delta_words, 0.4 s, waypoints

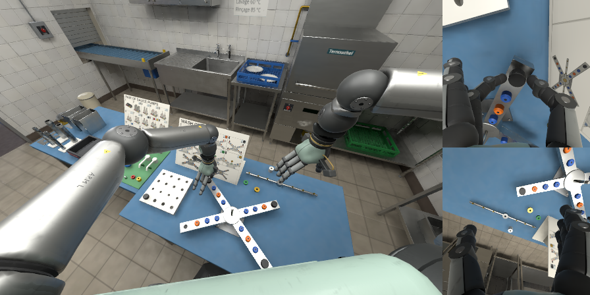R 280 445 296, 0 100 0, -99 0 -12, 126, tips 0 -75 145, 23 74 147, 0 74 147, -23 74 147. L -69 694 412, -5 100 -8, 59 9 80, 31, tips 0 26 145, 23 -86 142, 0 -23 146, -23 -87 141. Base. Head -7 47. Camera 780, 0 73 68, 100 0 0

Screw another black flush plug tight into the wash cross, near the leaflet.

R right 0 tipaway 0t500500500i500500500m500500500r500500500 L right 1 ccw 44 close 8t500496500i500484487m500504500r500485488 B500500500 E502500
